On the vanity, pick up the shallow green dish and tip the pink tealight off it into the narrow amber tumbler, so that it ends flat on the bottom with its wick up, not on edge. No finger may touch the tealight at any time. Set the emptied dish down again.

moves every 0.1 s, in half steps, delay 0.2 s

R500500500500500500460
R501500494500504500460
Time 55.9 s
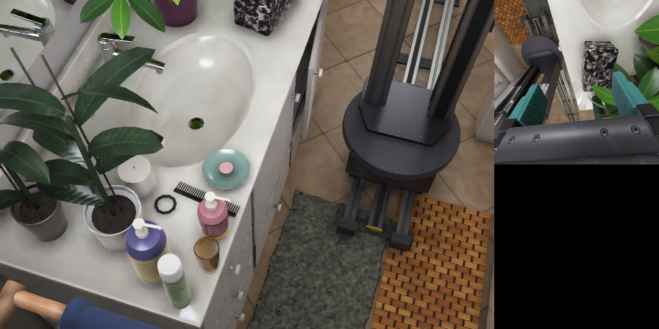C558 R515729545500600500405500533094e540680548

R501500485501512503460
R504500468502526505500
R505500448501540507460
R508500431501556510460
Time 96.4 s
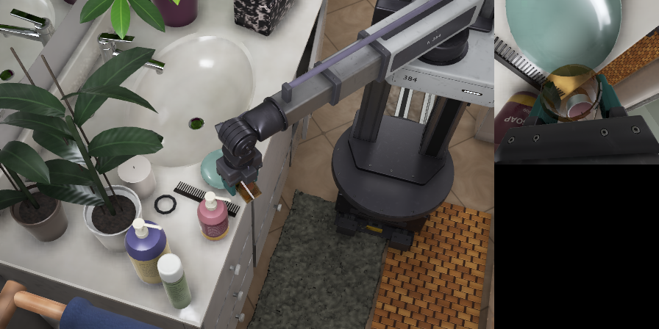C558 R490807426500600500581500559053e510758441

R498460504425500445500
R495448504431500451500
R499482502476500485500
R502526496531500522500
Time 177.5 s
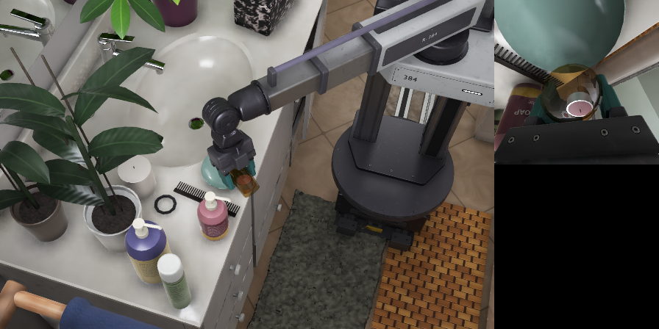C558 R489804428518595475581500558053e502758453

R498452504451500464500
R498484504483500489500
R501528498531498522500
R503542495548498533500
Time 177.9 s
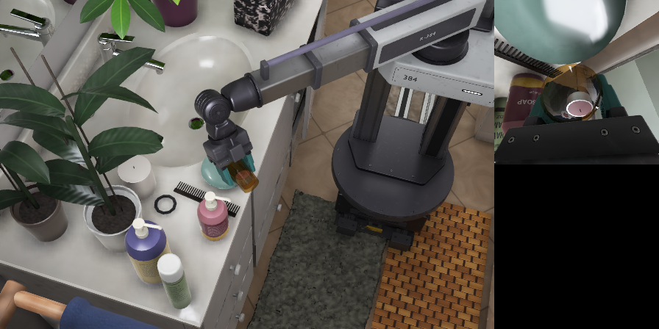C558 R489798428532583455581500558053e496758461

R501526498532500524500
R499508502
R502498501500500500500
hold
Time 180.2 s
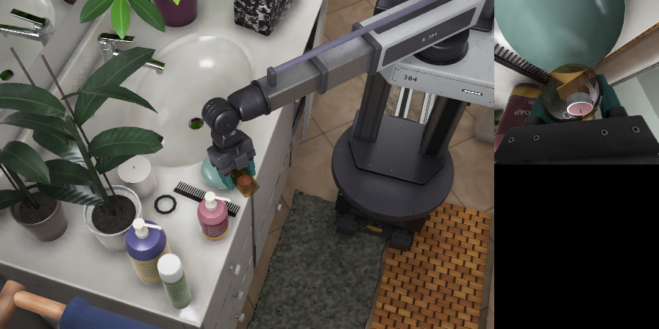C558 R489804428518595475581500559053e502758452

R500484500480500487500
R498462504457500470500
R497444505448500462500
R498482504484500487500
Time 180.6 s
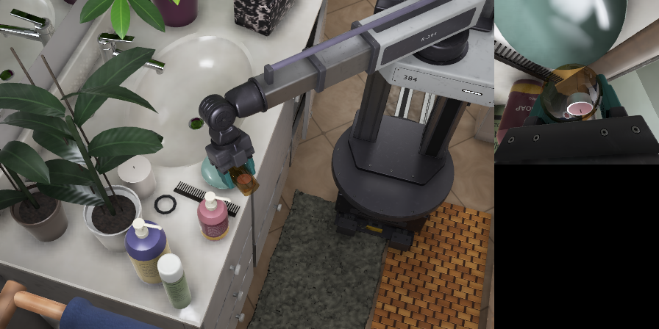C558 R489801428527589463581500559053e498758457

R501530498531500522500
R506550494551500537500
R501534498540500531500
hold
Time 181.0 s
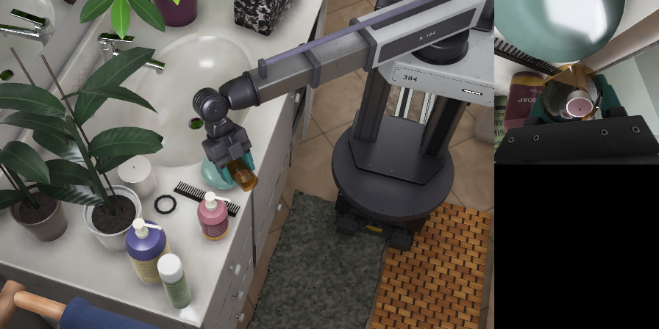C558 R489803428521593471581500559053e500758455

R500502500504500502500
hold
R500498500
hold
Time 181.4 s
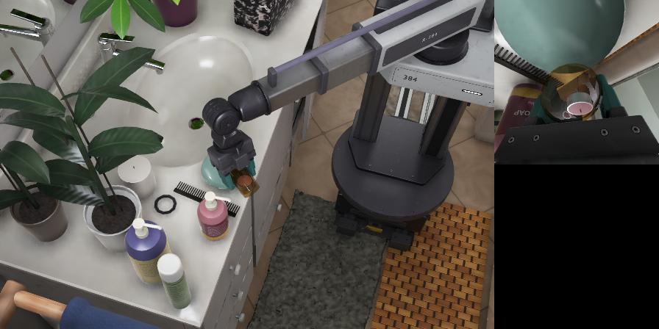C558 R489804428518595475581500559053e502758452

hold
R500490500488500493500
R500480500476500482500
R498456504455500466500
R496442507446500461500
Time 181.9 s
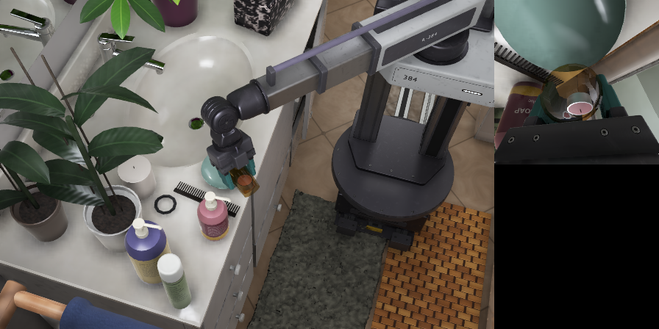C558 R489802428523592468581500559053e500758455

R498480504482500488500
R501532498530500521500
R504554493554500539500
R501540498545500534500
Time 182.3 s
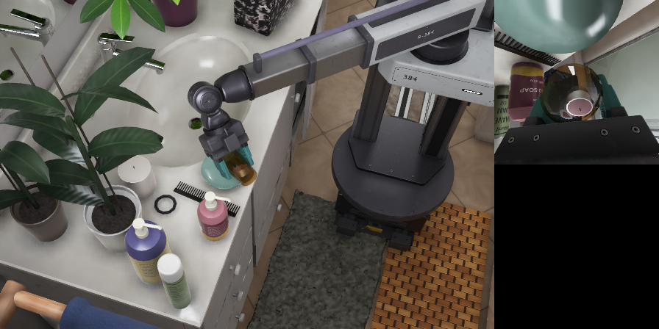C558 R489799428531585458581500559053e496758460

hold
R500504500506500506500
R500500500498500499500
hold
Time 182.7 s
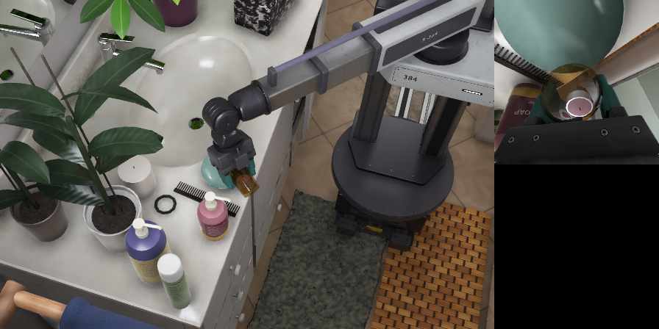C558 R489804428517595476581500558053e502758452

hold
R501490498485500490490
R502476496469500478500
R499450502448500462500
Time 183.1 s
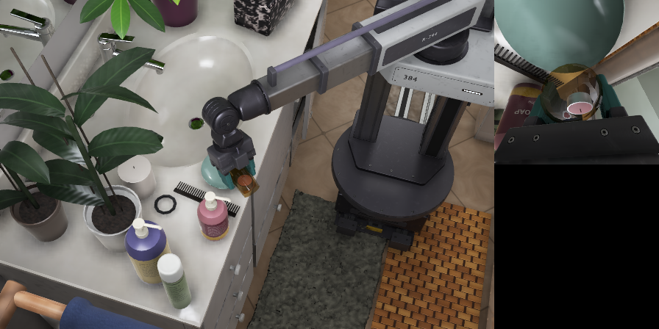C558 R489803428521593470581500558053e502758453

R498436504443500458500
R498480504483500486500
R502534496530500521500
R503554495549500536500
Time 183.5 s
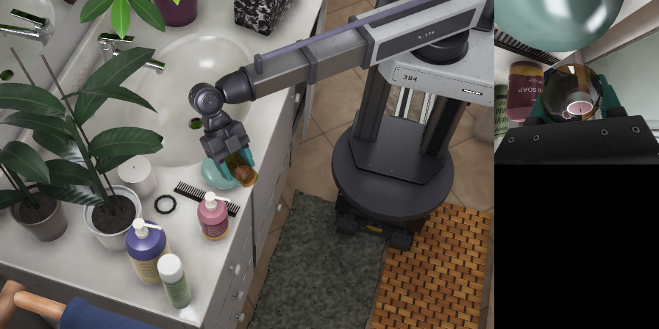C558 R489796428537578449581500558053e494758463

R501538498539498528500
hold
R500502500502500501500
hold
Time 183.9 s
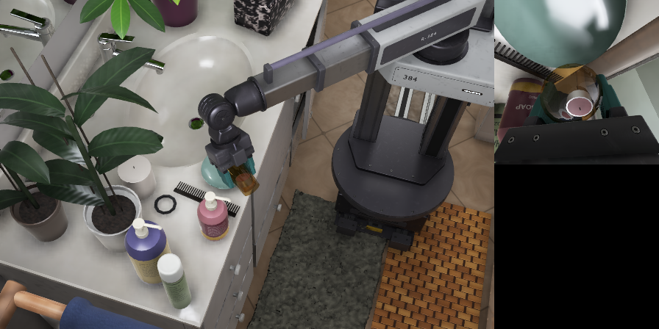C558 R489803427522593471581500559053e501758454

hold
hold
R502492501489500494500
R500480500476500485500
R498452504454500468500
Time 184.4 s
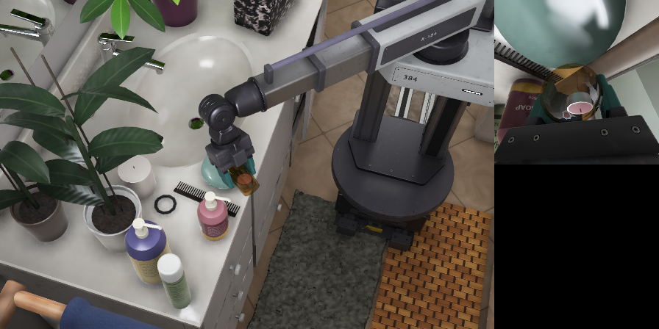C558 R489803428523592469581500559053e500758455

R495436504447500460500
R498480504483500486500
R502536496531500522500
R506560494552500538500
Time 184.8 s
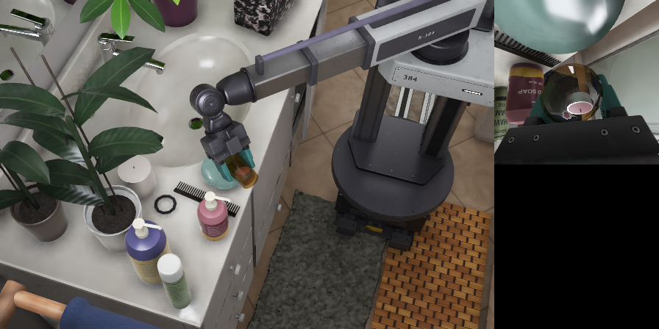C558 R489794428538575447581500558053e493758464

R502544496544500533500
hold
R500504500504500505500
hold
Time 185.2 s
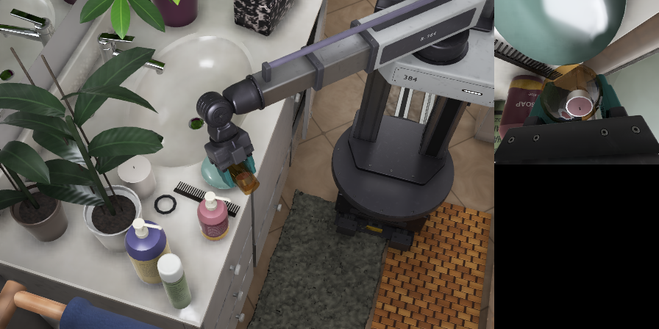C558 R489803428522592469581500558053e501758454

hold
hold
R500492500492500493500
R499482502481500485500
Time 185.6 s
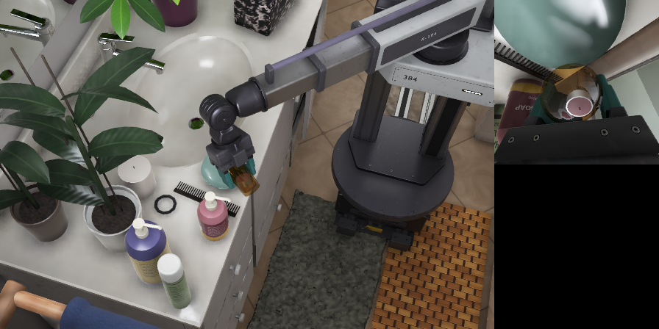C558 R489803428522592469581500558053e501758455

R498456504458500468500
R497438505448500462500
R499480502483500489500
R502536496532500524500
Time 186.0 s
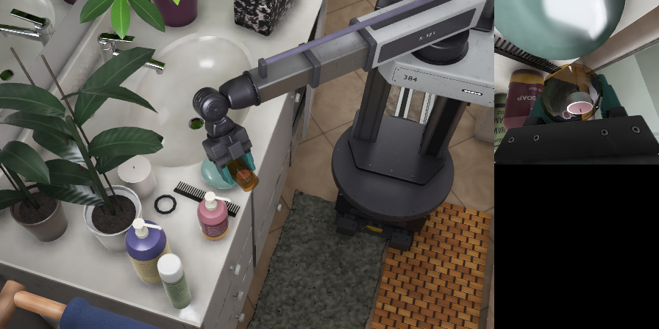C558 R489796428536579450581500558053e494758463

R504562493560498544500
R501550498558498541500
R499524502531500522500
R500504500504500505500
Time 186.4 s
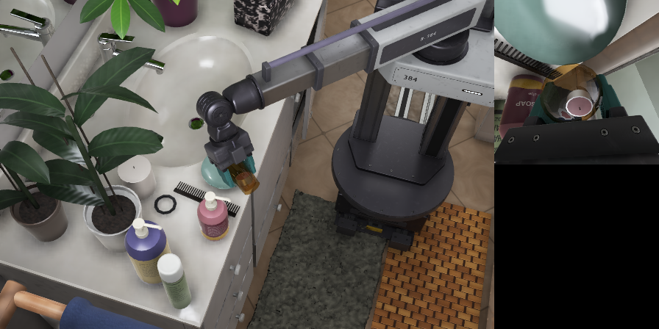C558 R489803428520594473581500559053e501758453

R500492500486500492500
R500488500483500489500
R500492500489500492500
hold
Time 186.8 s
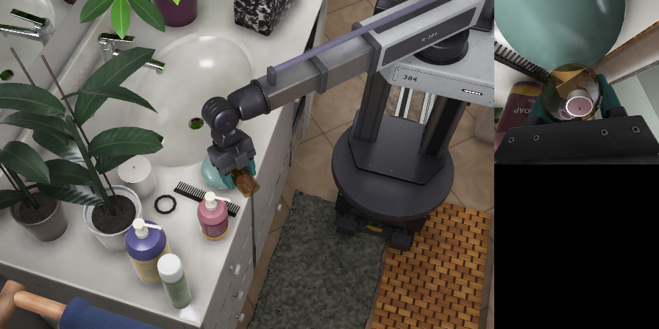C558 R489803428522593470581500559053e501758454

hold
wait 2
R500498500496500498500
R500492500490500492500
R499468502468500476500
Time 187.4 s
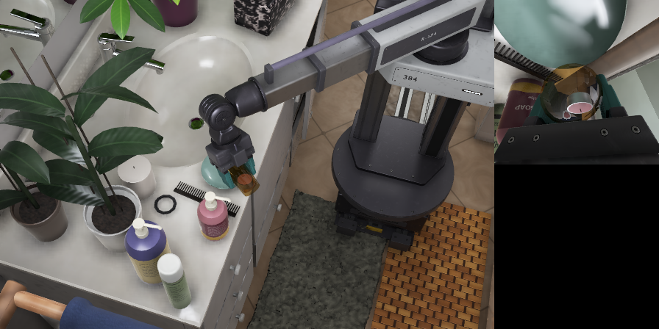C558 R489803427523592469581500559053e500758455

R498448504453500465500
R498482504483500489500
R501530498530500521500
R503544495541500529500
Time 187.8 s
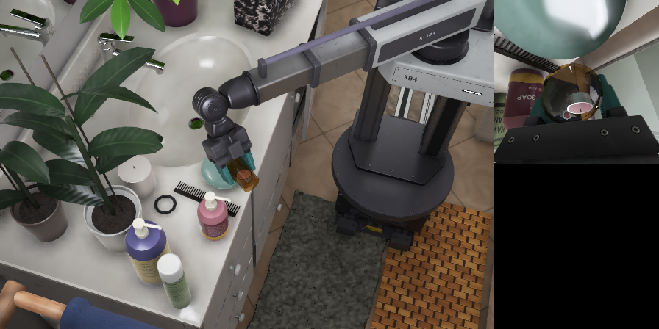C558 R489797428535580451581500559053e495758462

R501526498525500521500
hold
R501500498504500502500
R500500500
